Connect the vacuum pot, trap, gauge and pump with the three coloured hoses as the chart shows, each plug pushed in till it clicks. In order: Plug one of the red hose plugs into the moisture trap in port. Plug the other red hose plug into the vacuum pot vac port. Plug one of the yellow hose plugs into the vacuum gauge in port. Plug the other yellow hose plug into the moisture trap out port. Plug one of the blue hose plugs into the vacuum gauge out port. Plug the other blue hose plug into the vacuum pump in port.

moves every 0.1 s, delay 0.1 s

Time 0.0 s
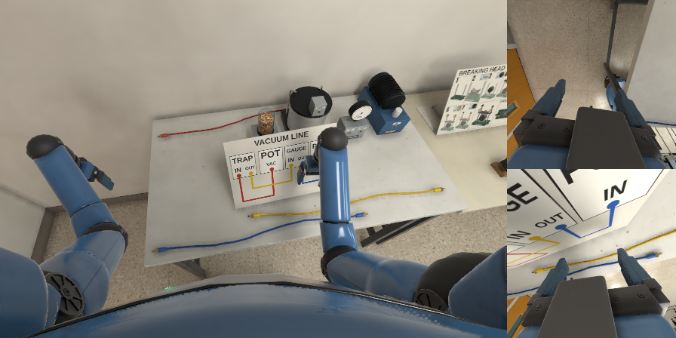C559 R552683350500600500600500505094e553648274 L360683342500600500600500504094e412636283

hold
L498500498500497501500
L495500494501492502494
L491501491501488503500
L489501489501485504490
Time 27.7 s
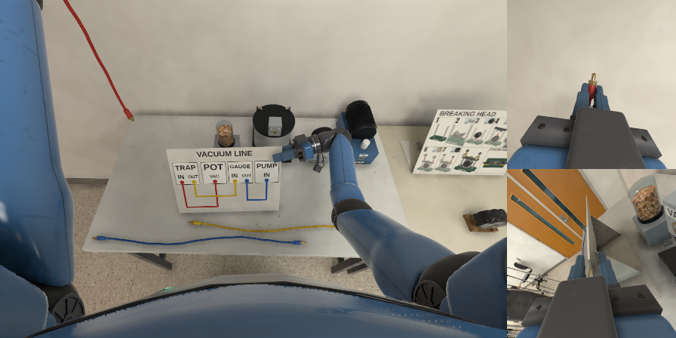C559 R515669366404523483496550586028e560636300 L412438383476486596597500524013e425526328

hold
R501500500500500500472
hold
hold
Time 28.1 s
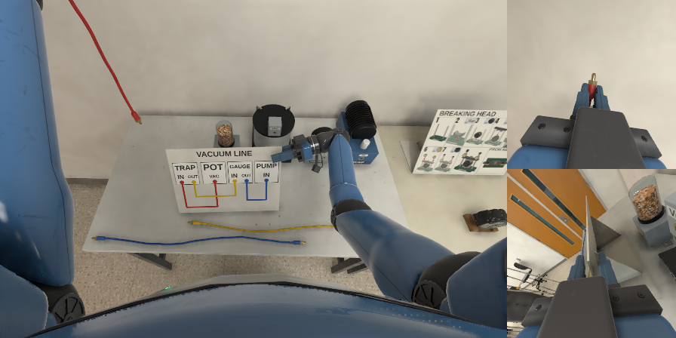C559 R514669366404522483496550586028e560636300 L412438383476486596597500524013e425526328

hold
hold
hold
R500499499
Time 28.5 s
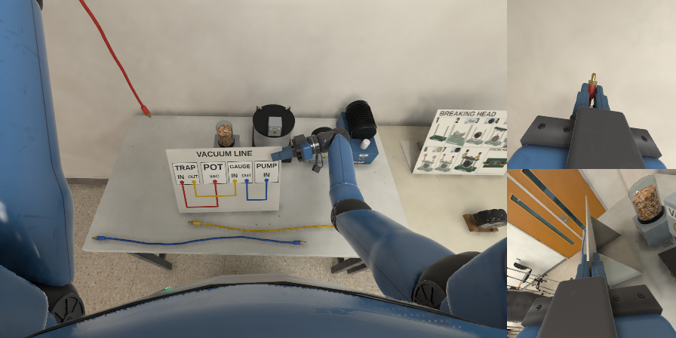C559 R514669366404523483496550586007e560636300 L412438383476486596597500524013e425526328

hold
hold
R500499500500500500500
hold
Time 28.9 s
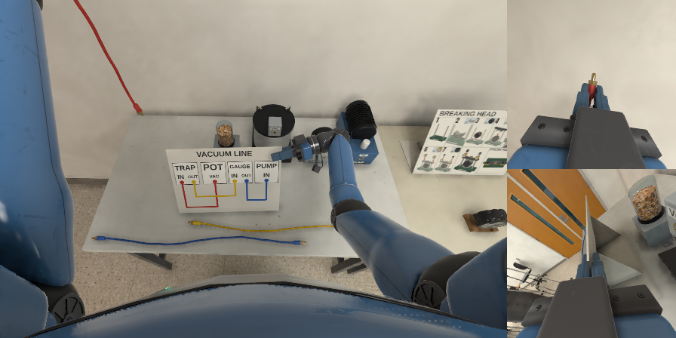C559 R514669366404523483496550587007e560636299 L412438383476486596597500524013e425526328

hold
R492500499
R481500499500501500500
R470499500
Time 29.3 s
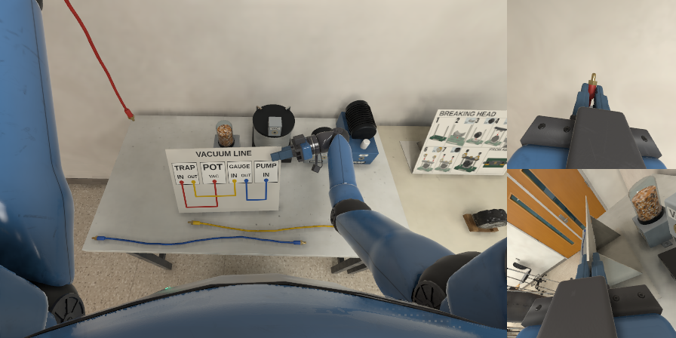C559 R513669366404523483497550587007e559636299 L412438383476486596597500524013e425526328

R462499500500501500500
R458499500500502500500
R458500500
R459500500500501500500
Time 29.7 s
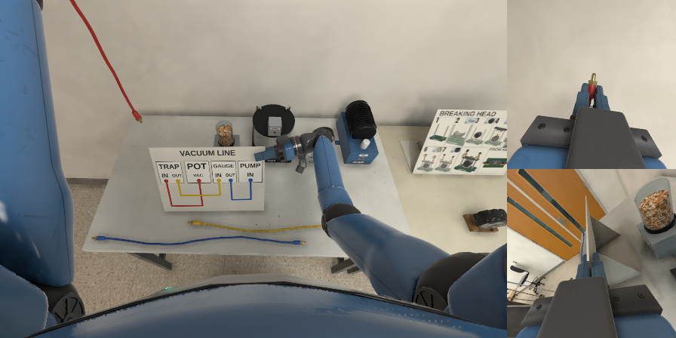C559 R497669366404523485499550587007e553638297 L412438383476486596597500524013e425526328

R460499500500502500500
R460499500
R459499500500501500500
R458499500500501500500
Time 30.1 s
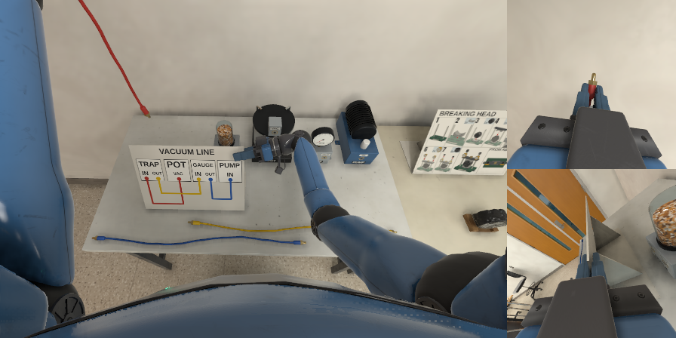C559 R481669366403523488501550587007e546638296 L412438383476486596597500524013e425526328

R459500500500502500500
R459499500
R459499500499501500500
R459500500500501500500
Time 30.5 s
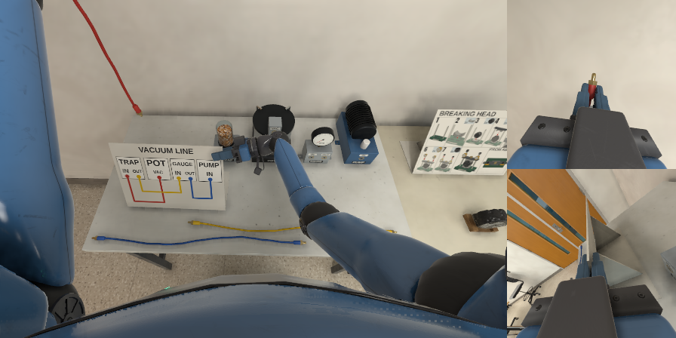C559 R460669366403522490503550587007e539636298 L412438383476486596597500524013e425526328

R459500501500502500500
R461500500
R464500500
R472500500500501499500
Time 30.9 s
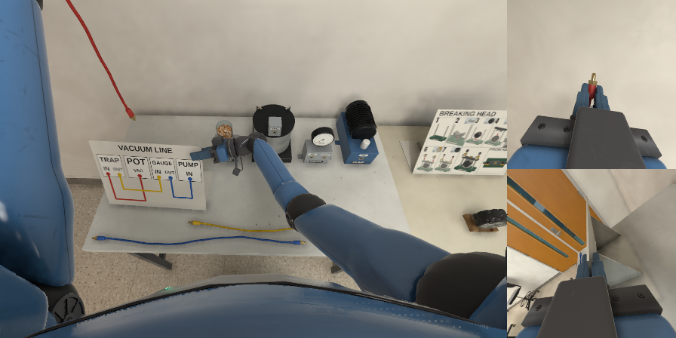C559 R442669367403522492504550587007e530632302 L412438383476486596597500524013e425526328

R481500500
R490500500
hold
hold
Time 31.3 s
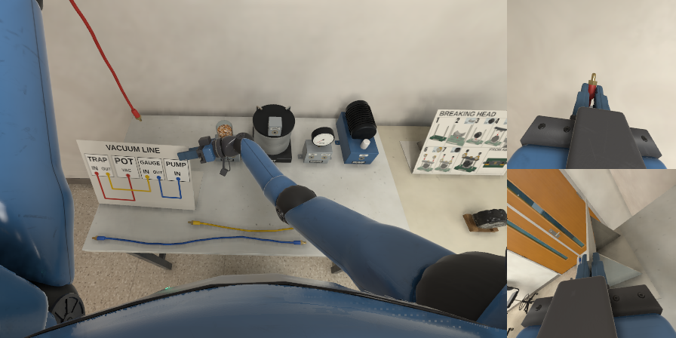C559 R433669367403522493506550587007e525627304 L412438383476486596597500524013e425526328

hold
R500499499
hold
hold
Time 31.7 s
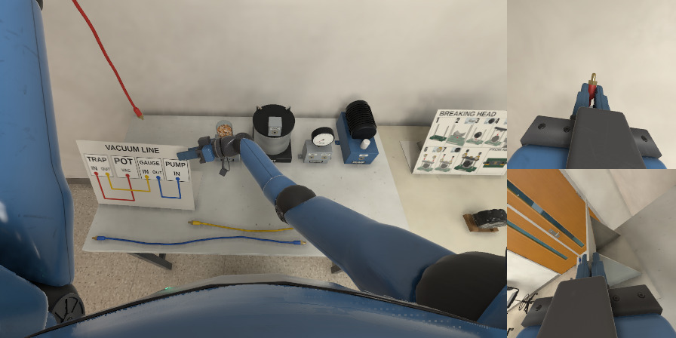C559 R432669367403522493506550587007e524628304 L412438383476486596597500524013e425526328

R500500500499500500510
R500500500499500500506
hold
hold
